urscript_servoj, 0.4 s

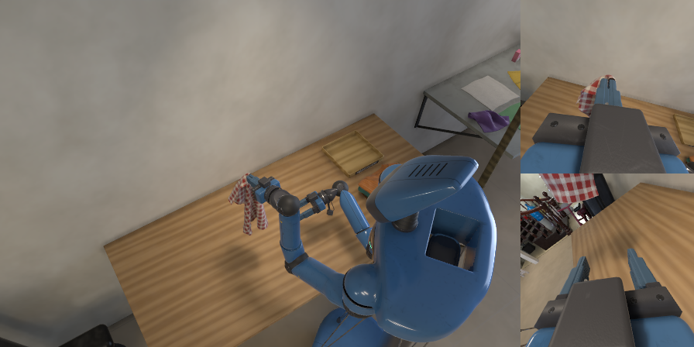R joints 38 -7 121 71 -92 -47, 460 -247 1061, 66 69 -31, 62 -73 -30, 67. L joints -29 51 125 -2 -102 0, 590 -59 1454, 86 -44 -27, -46 -89 0, 2. Torso joints 737. Base. Camera 94 866 2741, 28 -58 -77, -91 -41 -3
servoj([0.6691, -0.1260, 2.1109, 1.2457, -1.6122, -0.8286]) # right
rq_move(73) # right
servoj([-0.5056, 0.8879, 2.1812, -0.0302, -1.7753, 0.0010]) # left
rq_move(250) # left
set_torso([0.737])
set_base([0.000, 0.000, 0.0000])

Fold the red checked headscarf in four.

servoj([0.6525, -0.0931, 2.0250, 1.3800, -1.5805, -0.7018]) # right
servoj([-0.4924, 0.9332, 2.1604, 0.0130, -1.7819, -0.0015]) # left
rq_move(255) # left
set_base([0.000, 0.000, -0.0002])
